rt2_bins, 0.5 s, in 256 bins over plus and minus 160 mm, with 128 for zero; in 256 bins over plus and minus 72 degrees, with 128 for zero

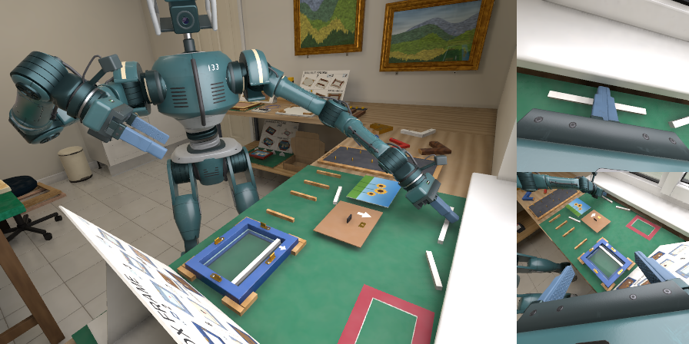R 548 -105 342, 3 74 -67, 100 2 7, 110. L 625 578 43, 64 45 -62, 57 -82 1, 0. Base. Camera 1082 -36 496, -89 20 -42, 26 96 -9

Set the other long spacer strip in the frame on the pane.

0 128 128 128 128 128 128 0 128 128 122 128 128 128 255 128 128 128
